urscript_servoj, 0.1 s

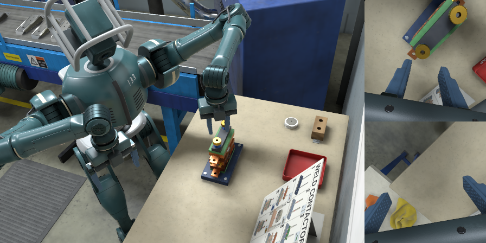R joints 127 42 -99 107 -59 97 -114, 386 -158 276, 0 0 -100, 0 100 0, 110. L joints 133 44 -117 109 -60 86 -154, 407 191 229, 0 0 -100, 51 86 0, 42. Torso joints 367. Base. Camera 1063 -327 1076, -62 37 -69, 59 80 -11
servoj([2.2168, 0.7283, -1.7252, 1.8749, -1.0300, 1.6966, -1.9984]) # right
rq_move(0) # right
servoj([2.3252, 0.7686, -2.0351, 1.8964, -1.0447, 1.5095, -2.6915]) # left
rq_move(158) # left
set_torso([0.367])
set_base([0.000, 0.000, 0.0000])

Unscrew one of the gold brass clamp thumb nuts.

servoj([2.3191, 0.7694, -2.0363, 1.9009, -1.0503, 1.5035, -2.6882]) # left
set_base([0.000, 0.000, 0.0001])
